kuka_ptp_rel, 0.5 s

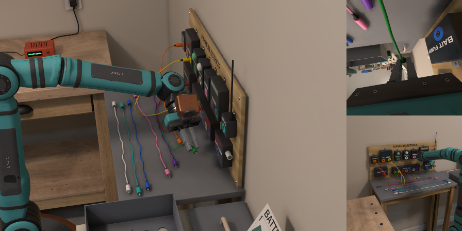R joints -17 -1 109 -58 74 101, 686 1 115, 33 -75 -57, 91 41 -1, 14. Camera 698 -1392 1088, -4 85 -52, 100 3 -3

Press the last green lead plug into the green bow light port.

PTP_REL {A1 -12.19, A2 -5.90, A3 -2.07, A4 3.86, A5 -12.18, A6 -19.83}
GRIP(0.1)
